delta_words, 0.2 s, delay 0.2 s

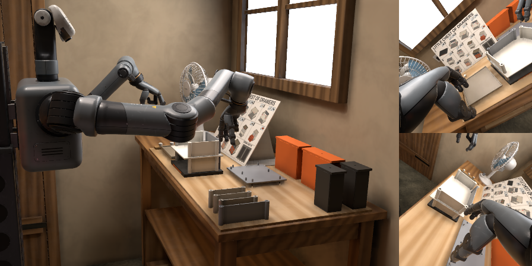R 106 349 1511, 2 99 -12, -24 12 96, 90, tips 17 -6 124, 28 100 125, 6 100 125, -13 40 67. L -201 302 1833, 0 100 0, -93 0 -36, 50, tips 17 -13 124, 27 -80 125, 6 -80 124, -13 -40 67. Base. Camera 1262, 0 21 98, 100 -1 0

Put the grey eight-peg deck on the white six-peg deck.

R right 41 down 59 near 27 tipnear 5 cw 4 tipright 2t500500500i500500500m500499500r500500500 L right 0 close 1t500500500i500500500m500500500r500500500
